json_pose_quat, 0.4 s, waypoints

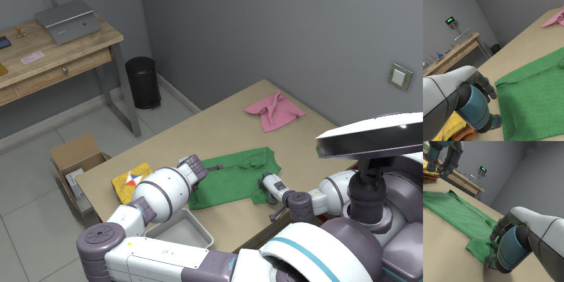R 519 -207 33, 43 -14 -89, 85 -27 45, 38, tips 21 29 153, 30 87 154, 6 88 155. L 715 18 105, 5 -3 -100, -96 27 -5, 40, tips 21 -28 153, 30 -88 154, 6 -88 154. Base. Camera -140 536 1307, 57 -42 -70, -63 -77 -5
{"right": {"position": [0.519, -0.207, 0.033], "rotation": [0.186, 0.787, 0.573, 0.136], "gripper": 0.038, "thumb": [0.021, 0.029, 0.153], "index": [0.030, 0.087, 0.154], "middle": [0.006, 0.088, 0.155]}, "left": {"position": [0.715, 0.018, 0.105], "rotation": [0.011, -0.605, 0.796, -0.024], "gripper": 0.040, "thumb": [0.021, -0.028, 0.153], "index": [0.030, -0.088, 0.154], "middle": [0.006, -0.088, 0.154]}, "base": [0.000, 0.000, 0.000]}

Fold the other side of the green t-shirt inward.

{"right": {"position": [0.492, -0.192, 0.033], "rotation": [0.197, 0.798, 0.552, 0.138], "gripper": 0.039, "thumb": [0.021, 0.027, 0.154], "middle": [0.006, 0.087, 0.155]}, "left": {"thumb": [0.021, -0.027, 0.153]}}
